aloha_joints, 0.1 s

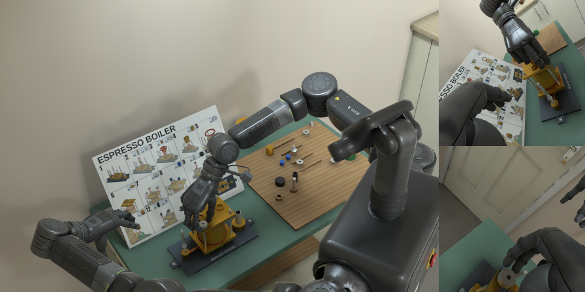R joints 95 29 -104 93 108 -41 -25, 477 -3 157, 0 3 -100, 18 98 3, 26, tips 15 26 124, 24 67 125, 6 67 125, -10 40 66, -21 39 59. L joints 78 23 -47 31 105 -98 -88, 597 194 208, -4 -28 -96, 10 95 -28, 96, tips 15 12 123, 21 -106 124, 4 -106 125, -13 -107 122, -28 -104 102. Torso joints 292. Base. Camera -147 727 1281, 45 -60 -66, -83 -56 -6
[1.362, 0.393, -0.816, 0.534, 1.825, -1.710, -1.534, 1.00, 0.015, 0.012, 0.123, 0.021, -0.106, 0.124, 0.004, -0.106, 0.125, -0.013, -0.107, 0.122, -0.028, -0.104, 0.102, 1.653, 0.512, -1.816, 1.615, 1.878, -0.710, -0.444, 0.27, 0.015, 0.026, 0.124, 0.024, 0.067, 0.125, 0.006, 0.067, 0.125, -0.010, 0.040, 0.066, -0.021, 0.039, 0.059, 0.292, 0.000, 0.000, 0.000]

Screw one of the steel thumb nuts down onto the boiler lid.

[1.362, 0.393, -0.816, 0.533, 1.826, -1.711, -1.535, 1.00, 0.015, 0.012, 0.123, 0.021, -0.106, 0.124, 0.004, -0.106, 0.125, -0.013, -0.107, 0.122, -0.028, -0.104, 0.102, 1.545, 0.451, -1.660, 1.426, 2.072, -0.989, -0.955, 0.27, 0.015, 0.027, 0.124, 0.024, 0.067, 0.125, 0.006, 0.067, 0.125, -0.010, 0.040, 0.066, -0.021, 0.039, 0.059, 0.292, 0.000, 0.000, 0.000]
